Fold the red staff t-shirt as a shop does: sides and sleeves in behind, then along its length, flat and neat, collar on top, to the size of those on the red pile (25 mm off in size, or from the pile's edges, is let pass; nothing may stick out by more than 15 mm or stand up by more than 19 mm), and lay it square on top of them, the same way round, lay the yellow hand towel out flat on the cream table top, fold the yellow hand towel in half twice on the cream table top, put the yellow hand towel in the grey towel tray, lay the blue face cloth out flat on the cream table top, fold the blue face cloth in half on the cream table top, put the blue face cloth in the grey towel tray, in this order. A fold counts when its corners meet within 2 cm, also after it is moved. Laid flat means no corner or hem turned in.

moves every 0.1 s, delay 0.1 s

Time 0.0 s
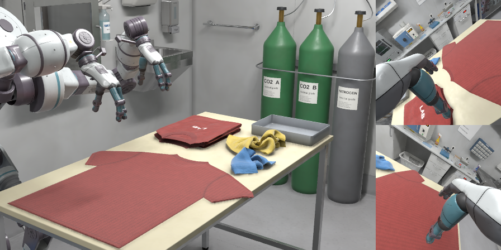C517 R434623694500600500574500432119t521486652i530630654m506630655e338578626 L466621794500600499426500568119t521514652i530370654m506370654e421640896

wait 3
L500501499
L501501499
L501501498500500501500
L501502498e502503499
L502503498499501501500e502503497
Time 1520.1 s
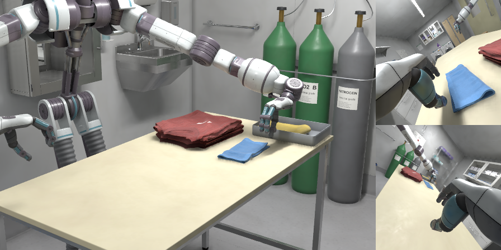C517 R381645661544587523576450541060t521518653i530598655m506598655e285580724 L587669786474587458545549574070t522487653i530397654m506397654e522598865

hold
hold
hold
hold
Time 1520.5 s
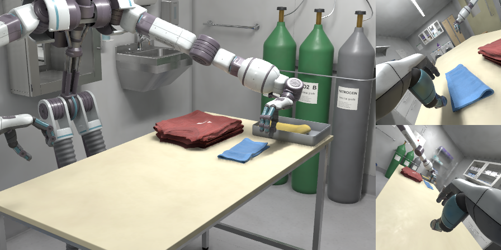C517 R381645661544587523576450541060t521518653i530598655m506598655e285581724 L587669787474587459545549575070t522487653i530397654m506397654e522598865

L500501499501498499500t500503500i500498500m500498500e504515526
L499500500502496499500t500506500i500494500m500494500e504528553
L497499505503493499500t500509500i500491500m500491500
L495497505503490499500t500511500i500490500m500490500
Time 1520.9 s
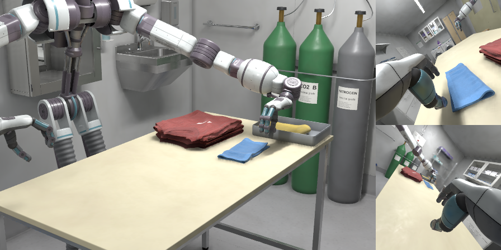C517 R381645661544587524576450541060t521518653i530598655m506598655e285581724 L587670786477589461543546578078t521491653i530392654m506393655e523603876

L493495505504487498500t500511500i500490500m500489500
L491496505505485498500t500511500i500491501m500489500
L491496505505484498500t500510500i500493501m500489500
L492496505505483498500t500510499i500493500m500490500
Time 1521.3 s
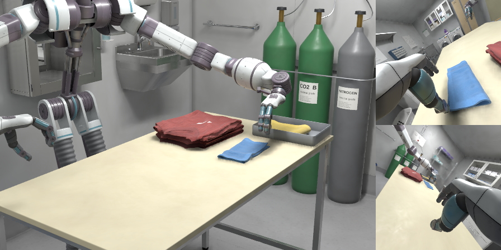C517 R381645661544587523576450541060t521518653i530598655m506598655e285581724 L585668789487593465528538588107t521506653i530379655m506378655e523611901

L492497505506483498500i500493499m500493500
L491498505506483498500
L492497505505483499500e503485532
L492498505505483499500i500498499
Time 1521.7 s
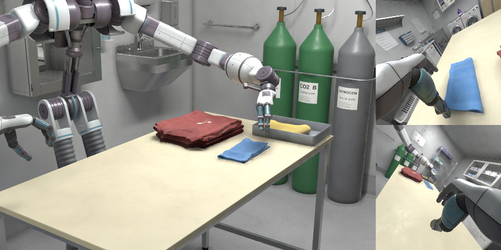C517 R381645661544587523576450541060t521518653i530598655m506598655e285581724 L582667791498596472505528596119t521513652i530373654m506370655e522609919

L493498504505483499500
L493499504504484500500
L494500504504484501500
L495501503504483501500
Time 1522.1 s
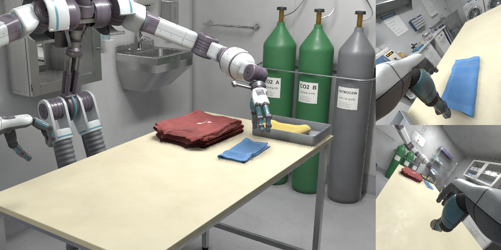C517 R381645661544587523576450541060t521518653i530598655m506598655e285581724 L579667793504598479481521596119t521514652i530375655m506370655e524602929

L496502503504482502500
L496504504504483502500
L496504504504483502500e499502500
L496504503504483502500e499503498
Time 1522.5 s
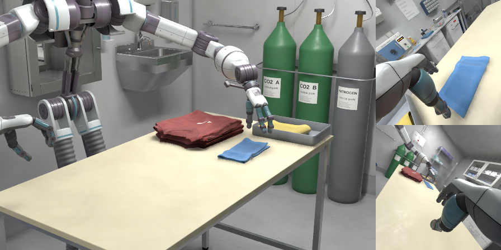C517 R381645661544587523576450541060t521518653i530598655m506598655e285581724 L577668795506599487456514589119t521514652i530375655m506370655e524600931

L497504503504483502500
L497506503505483503500
L498506503504483503500
L498507503504485502500
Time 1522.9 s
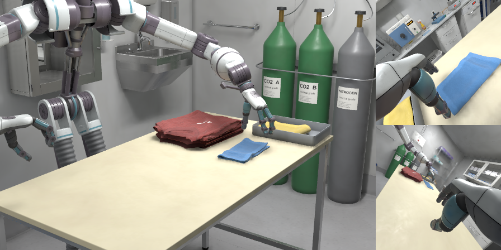C517 R381645661544587523576450541060t521518653i530598655m506598655e285581724 L576670797504600495432506573119t521514652i530375655m506370655e523604929

L498508502503487502500
L499506501502489501500
L499508501502492501500
L499510500502494501500
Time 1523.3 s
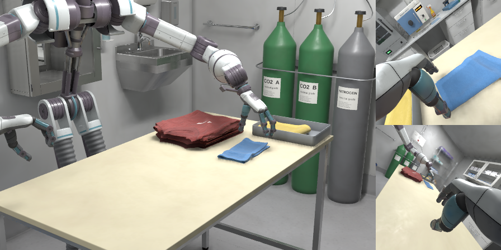C517 R381645661544587523576450541060t521518653i530598655m506598655e285581724 L575673798502600498421503561119t521514652i530375655m506370655e522606927

L500511499501495501500
L500511500501496501500
L500510500501497500500
L500507500500498500500
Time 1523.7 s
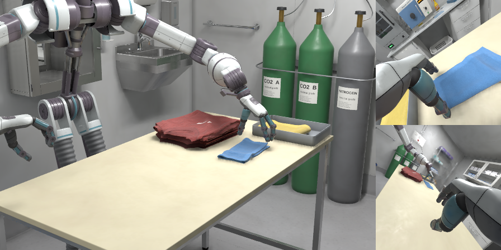C517 R381645661544587523576450541060t521518653i530598655m506598655e285581724 L575678798500600500417500555119t521514652i530375655m506370655e521610923

L500504500500499500500
L500501500
hold
hold
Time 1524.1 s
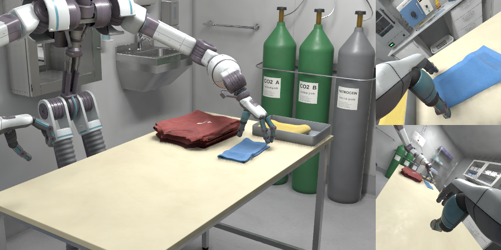C517 R381645661544587523576450541060t521518653i530598655m506598655e285581724 L575679798500600500416500555119t521514652i530375655m506370655e521610923

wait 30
Lt500504499i501496499m500496500
hold
Li501496499m500497499
Li500495498
Li500495498
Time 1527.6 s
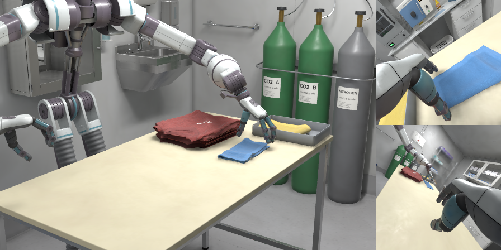C517 R381645661544587523576450541060t521518653i530598655m506598655e285581724 L575679798500600500416500555119t521518651i531372654m506366654e521610923

hold
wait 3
L500501500
L500502500
L500503500
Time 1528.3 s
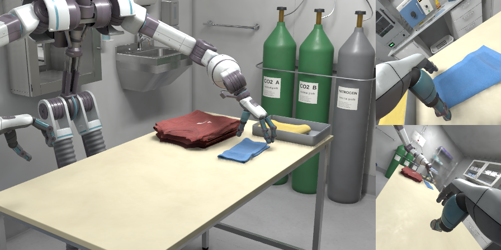C517 R381645661544587523576450541060t521518653i530598655m506598655e285581724 L575679798500600500416500555119t521517651i530370654m506366654e521610923

L500504500
L500504500
L500505500
L500505500
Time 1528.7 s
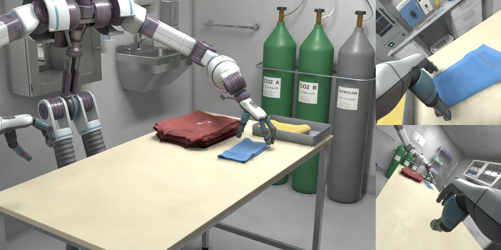C517 R381645661544587523576450541060t521518653i530598655m506598655e285581724 L575681798500600500416500555119t521517651i530370654m506366654e521611923

L500506500e501499499
L500506500
L500505500
L500505500
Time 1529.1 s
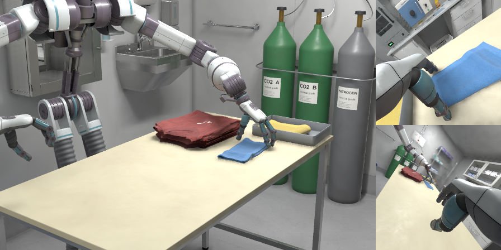C517 R381645661544587523576450541060t521518653i530598655m506598655e285581724 L575684798500600500416500555119t521517651i530370654m506366654e521611922

L500505500
L500505500
L500505500
L500504500
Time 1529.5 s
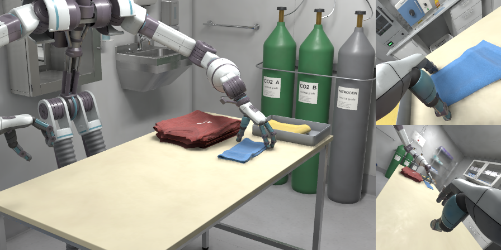C517 R381645661544587523576450541060t521518653i530598655m506598655e285581724 L575686798501600500416500555119t521517651i530370654m506366654e521612922

L500500500
Lm500499501
hold
hold
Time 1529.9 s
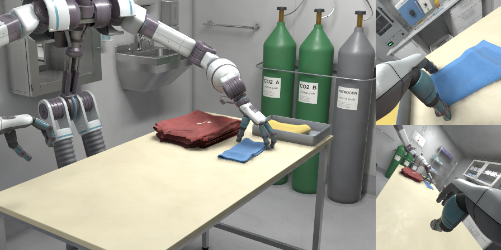C517 R381645661544587523576450541060t521518653i530598655m506598655e285581724 L575686798501600500416501555119t521517651i530370654m506365654e520612922

hold
Lm500501500
Lt500491503i499503501m500506500
Li499505501m500510500
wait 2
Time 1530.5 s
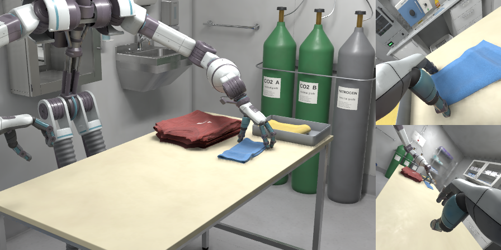C517 R381645661544587523576450541060t521518653i530598655m506598655e285581724 L575686798501600500416501555116t522510653i529377655m506371654e520612922

Lt500497501i500496499m500500501
Lt500490502i501500500m500502501
Lt500484503i500505501m500504501
Lt500485502m500505500
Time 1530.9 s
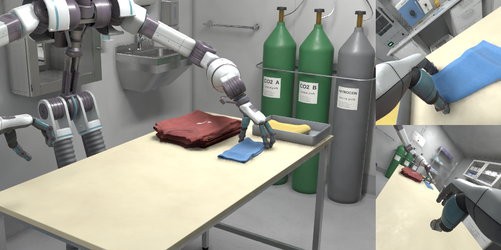C517 R381645661544587523576450541060t521518653i530598655m506598655e285581724 L575685798501600500416501555103t522500655i530380656m506374655e520612922

Li500505501m500505500
Lt500495500
Lt500499500i500500499
Lt500503499i500498499m500500499
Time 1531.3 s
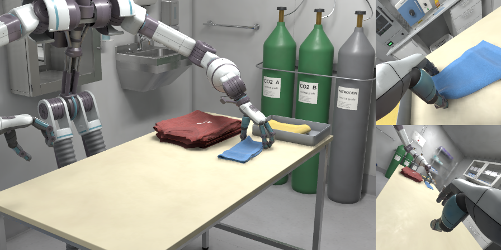C517 R381645661544587523576450541060t521518653i530598655m506598655e285581724 L575685798500600500416500555093t521494656i530384657m506378655e520612922

Lt500505499i500496499m500499500
Lt500506499i500496499m500499500
Lt500505499
Lt500504499i500498499
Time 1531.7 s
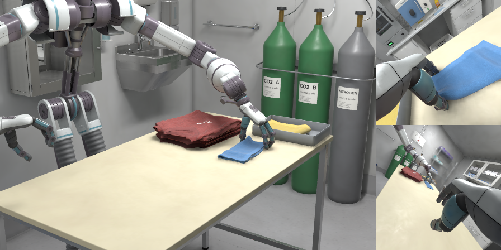C517 R381645661544587523576450541060t521518653i530598655m506598655e285581724 L575685798501600500416501555099t521499655i530380656m506378654e520612922

Lt500503499
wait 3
Lt500503500i500498500m500498500
Lt500507499i500495499m500494500
Lt500510498i500493499m500492500
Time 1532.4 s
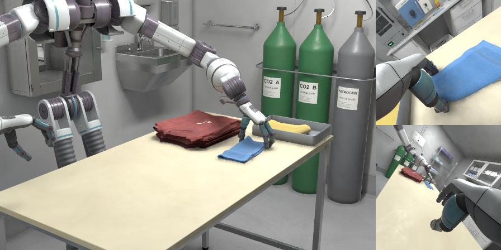C517 R381645661544587523576450541060t521518653i530598655m506598655e285581724 L575685798501600500416501555105t521504654i530378655m506378654e520612922

Lm500493500
Li500497499m500495500
hold
Lm500498500
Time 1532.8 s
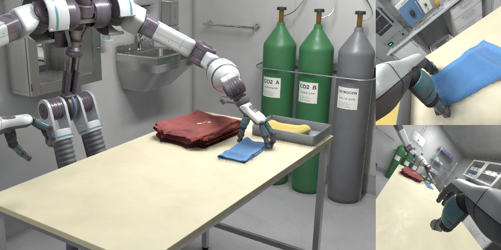C517 R381645661544587523576450541060t521518653i530598655m506598655e285581724 L575686798501600500416501555119t521513652i530371654m506370654e520612922

Li500497499
hold
hold
hold
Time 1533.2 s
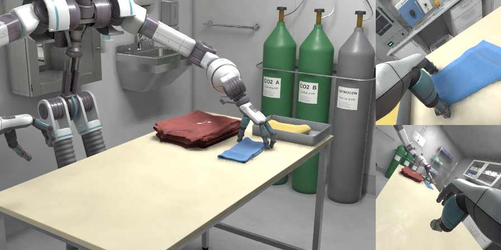C517 R381645661544587523576450541060t521518653i530598655m506598655e285581724 L575686798501600500416501555119t521513652i530373654m506369654e520612922

hold
Lm499500500
Lm500501500
hold
hold
hold
hold
hold
Lm500501500
hold
Lm500502500
hold
hold
Lm500501501
hold
hold
hold
hold
hold
hold
hold
hold
hold
Lm500501500
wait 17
L500498500
L500495500m500500499
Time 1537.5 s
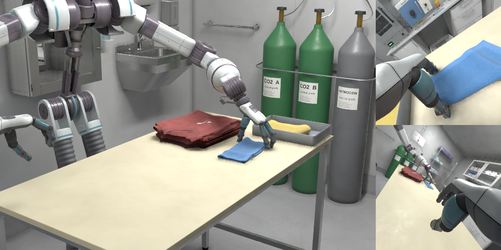C517 R381645661544587523576450541060t521518653i530598655m506598655e285581724 L575686798501600500416501555119t521513652i530373654m506370655e520612922

L500490500500499501500m500499500
L500486500m500499500
L500484500
L500485500
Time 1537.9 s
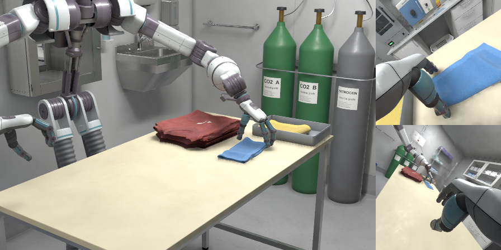C517 R381645661544587523576450541060t521518653i530598655m506598655e285581724 L575681798500600500416500554119t521513652i530373654m506369654e521610923

L501488500
L500492500
L500496500
hold
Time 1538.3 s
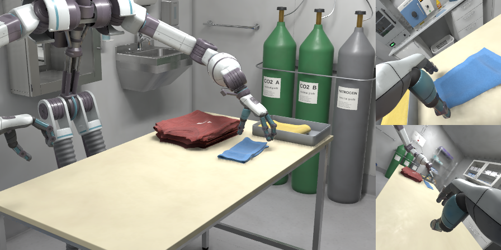C517 R381645661544587523576450541060t521518653i530598655m506598655e285581724 L575676798500600500416500554119t521513652i530373654m506369654e522609923

hold
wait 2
L500499499500502500500t500491501i500503500m500504500
L500498499499505500500t500488501i500506500m500507500
L501495498498509499500t500487501i500508500m500510500
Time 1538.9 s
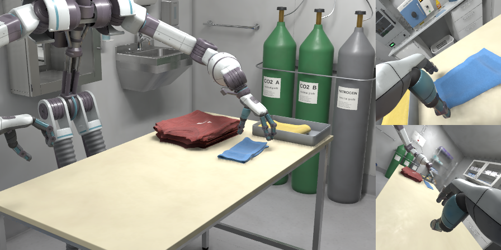C517 R381645661544587523576450541060t521518653i530598655m506598655e285581724 L575676798500600500417500556113t521508653i530376655m506372654e522608924

L501493498497512498500t500489500i500507499m500510500
L502492497496514497500t500489500i500507499m500511500
L502493497496516497500t500489500i500509500m500511500
L502493497496517498500t500489500i500510500m500511500e503488509
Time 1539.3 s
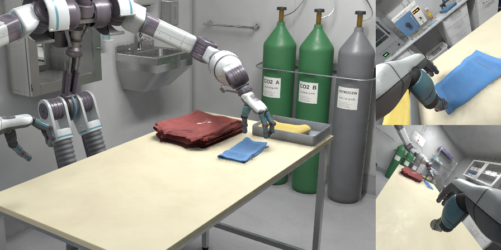C517 R381645661544587523576450541060t521518653i530598655m506598655e285581724 L576673796503600496427505568090t521495653i529385655m506384654e522607927

L502492497495517498500t500494500i500510500m500510500e504487508
L503492497495516497500t500496500i500510500m500510500
L502495497496516498500t500497500i500505500m500505500
L503494496495517498500t500497500i500505500m500505500
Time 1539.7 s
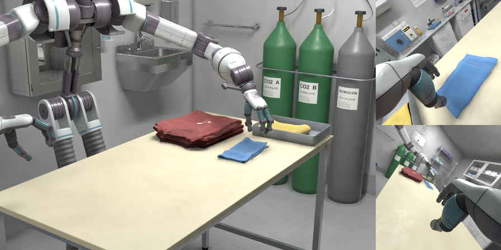C517 R381645661544587523576450541060t521518653i530598655m506598655e285581724 L577670795505599489447512584067t521485653i529398655m506397654e524602930

L504493496495517498500t500501500i500501500m500501500
L503497497496517498500t500496500i500504500m500502500
L504497496496517498500t500499500i500501500
L504498496495517499500t500497500i500502500
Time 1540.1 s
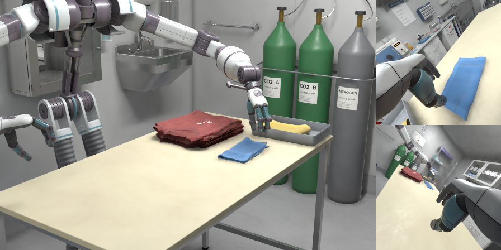C517 R381645661544587523576450541060t521518653i530598655m506598655e285581724 L578668793505598482470519594061t521483653i529402655m506401654e525599930

L504500496495516500500t500499500i501500500m500501500
L504502496495516500500
L505502495495517500500
L506502496495517500500e499512477
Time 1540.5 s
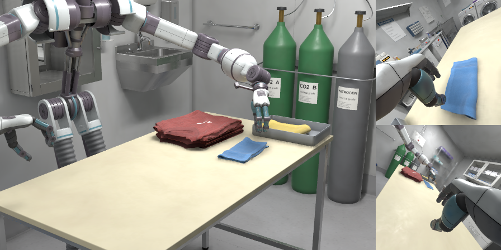C517 R381645661544587523576450541060t521518653i530598655m506598655e285581724 L580667791501596474494526596058t521481653i530403655m506402654e524604925

L505502495495517501500
L505502495495517501500
L505502495496517501500
L506503495496517502500
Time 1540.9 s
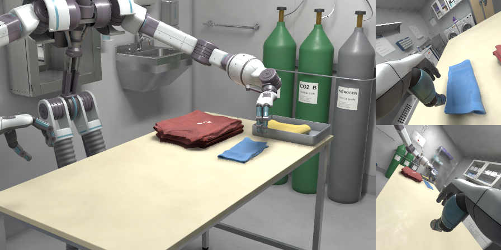C517 R381645661544587523576450541060t521518653i530598655m506598655e285581724 L582668789492594467518534592058t521481653i530403655m506402654e523609914

L506502495496516502500
L505503495496515501500
L505502495497513501500
L503502497499510501500
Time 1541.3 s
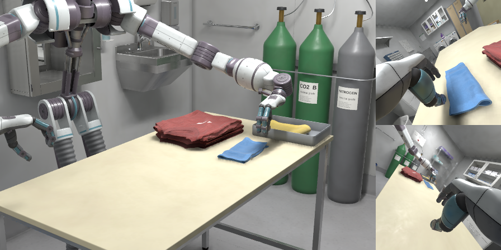C517 R381645661544587523576450541060t521518653i530598655m506598655e285581724 L584669786481590462541543581058t521481653i530403655m506402654e523608889

L502501498500507501500
hold
hold
hold
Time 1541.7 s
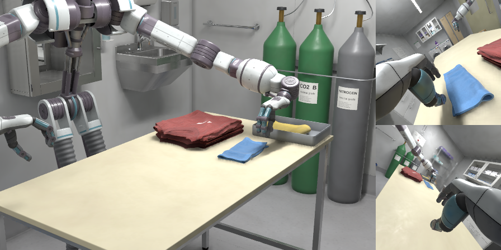C517 R381645661544587523576450541060t521518653i530598655m506598655e285580724 L584669785476589462547545576058t521481653i530403655m506402654e523605880

hold
L497500498501500499500
L492501494503500498500
L486502490505500496500
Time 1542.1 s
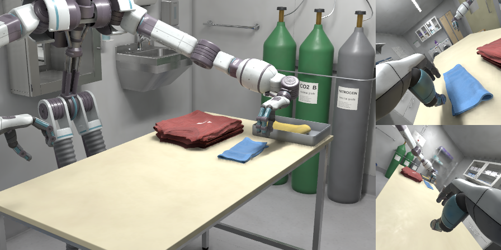C517 R381645661544587523576450541060t521518653i530598655m506598655e285581724 L583669785477590463547543577058t521481653i530403655m506402654e523605881

L481502486506500495500
L477502484507500495500e502501516
L475502482509500495500e503497512
L474503481509500494500e502497507
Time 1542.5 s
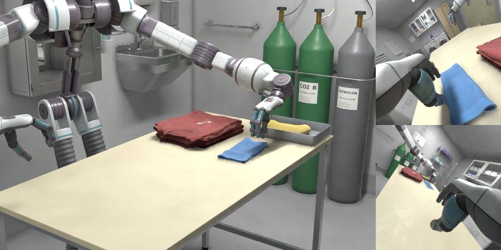C517 R381645661544587523576450541060t521518653i530598655m506598655e285581724 L576670780483595472550533581058t521481653i530403655m506402654e523607888

L475504481508500494500e501497502
L479502483507500495500
L481504486507500496500
L485507488506500497500
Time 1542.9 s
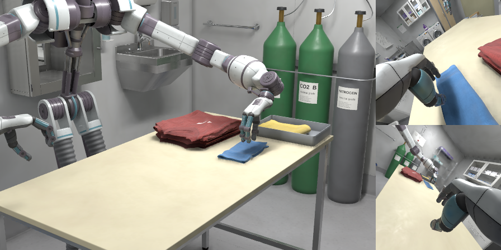C517 R381645661544587523576450541060t521518653i530598655m506598655e285581724 L566672772491599485552517584058t521481653i530403655m506402654e524605889

L488508489504500497500
L489509490504500497500
L490510491504500497500
L491510491504500498500
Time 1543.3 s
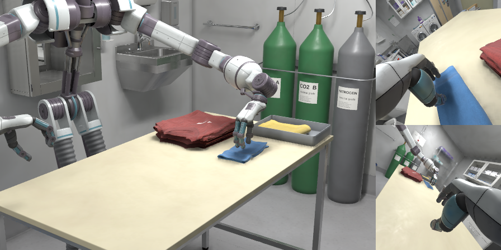C517 R381645661544587523576450541060t521518653i530598655m506598655e285581724 L561676768496600493552508585058t521481653i530403655m506402654e524605886

L492511492503500498500
L494508495502500498500
L496506498502500499500
hold
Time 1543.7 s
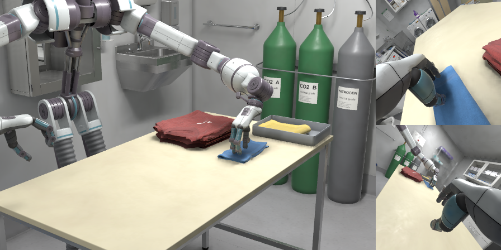C517 R381645661544587523576450541060t521518653i530598655m506598655e285581724 L557680765499600498552502585058t521481653i530403655m506402654e523606882

L500500499
hold
hold
L500501500
hold
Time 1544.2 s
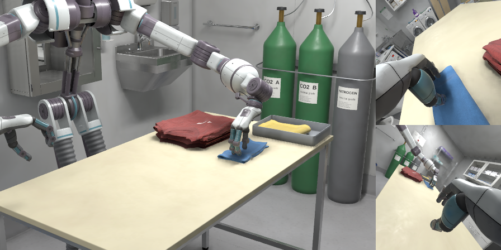C517 R381645661544587523576450541060t521518653i530598655m506598655e285581724 L557680764499600499552501585058t521481653i530403655m506402654e523606881

L500502500499500500500
L500504500
L499506500499500501500
L499506499
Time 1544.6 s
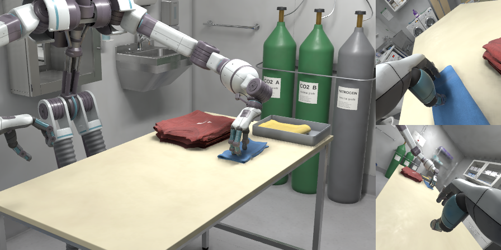C517 R381645661544587523576450541060t521518653i530598655m506598655e285581724 L557681765499600498552502585058t521481653i530403655m506402654e522606882

L499506499
L500506499499500500500
L500506500
L500505500499500501500t500501500
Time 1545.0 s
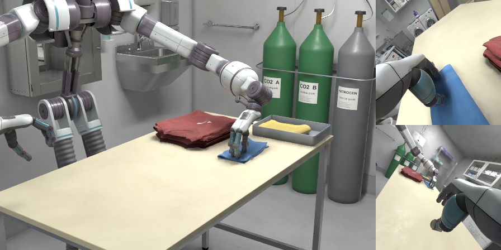C517 R381645661544587523576450541060t521518653i530598655m506598655e285581724 L557684764499600497552503585058t521481653i530403655m506402654e521608881

L500500500500500500500i499499500
hold
hold
hold
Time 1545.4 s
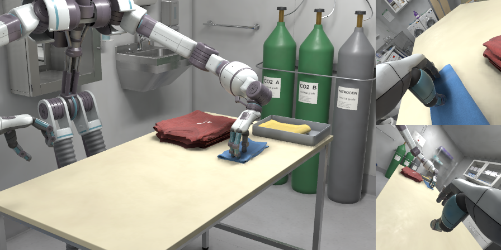C517 R381645661544587523576450541060t521518653i530598655m506598655e285581724 L556684764499600497552503585058t521481653i530403655m506403654e521608881

L501500501t500500501
hold
L500501501499500501500
L500502500
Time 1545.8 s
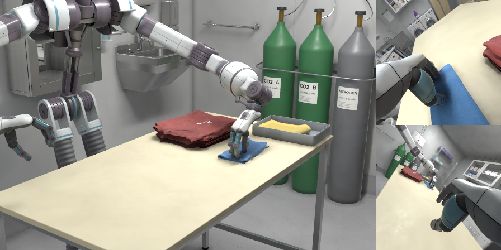C517 R381645661544587523576450541060t521518653i530598655m506598655e285581724 L557684764499600497552504585058t521481654i529402655m506402654e521608881

L500503500
L500503500t501501500
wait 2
Lt501501499i501500500
hold
Li501501500
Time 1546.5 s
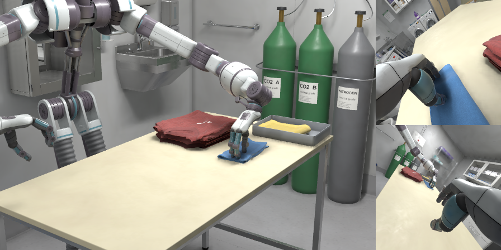C517 R381645661544587523576450541060t521518653i530598655m506598655e285581724 L556684764498600496552504585058t521481653i530402655m506403654e521608881

L500503500
hold
Lt501500501
Li499500500
Lt502500501
hold
Lt501497500i500503500m500503500
Lt500495500i500505500m500505500
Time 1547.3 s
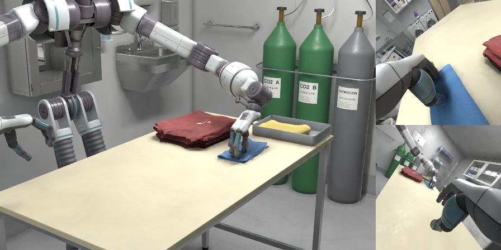C517 R381645661544587523576450541060t521518653i530598655m506598655e285581724 L556684764498600496552504585058t521481653i530403655m506403654e521608881

Li500505500
L500504500t500495500i500505500m500505500
Lt500495500i500505500m500505500
Li500506500m500505500
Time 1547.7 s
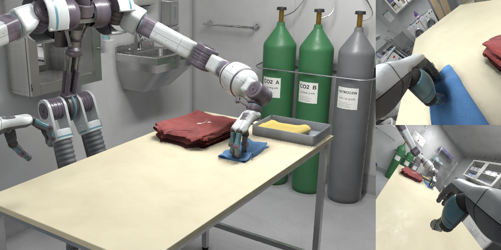C517 R381645661544587523576450541060t521518653i530598655m506598655e285581724 L556684764498600496552504585050t521479653i530408655m506408654e521608881

Lt501495500i500506500m500505500
L500503500t501495500i500506500m500505500
Lt501494500i500506500m500504500
L500504500t501494500i500506500m500504500
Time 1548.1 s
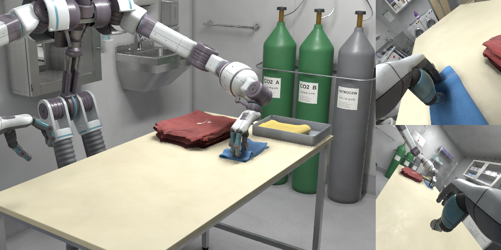C517 R381645661544587523576450541060t521518653i530598655m506598655e285581724 L556684764498600496552504585039t521476654i530416655m506415654e521608881

Lt500494500i500506500m500504501
Lt500494500i500506500m500504501
Lt500493500i500507500m500505500
Lt501493499i500507499m500506499
